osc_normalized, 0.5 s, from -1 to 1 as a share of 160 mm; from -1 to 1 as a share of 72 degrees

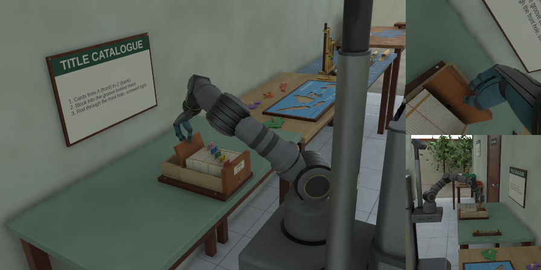R 546 -119 139, -16 -7 -98, 99 0 -17, 8, tips 12 28 104, 18 49 105, 3 50 105. Base. Camera -227 832 677, 55 -74 -39, -82 -57 -7

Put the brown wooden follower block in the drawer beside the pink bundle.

[-0.099, -0.001, -0.076, -0.005, -0.164, 0.002, 1.00, 0.000, 0.000, 0.000, 0.000, 0.000, 0.000, 0.000, 0.000, 0.000, 0.000, 0.000, 0.000]
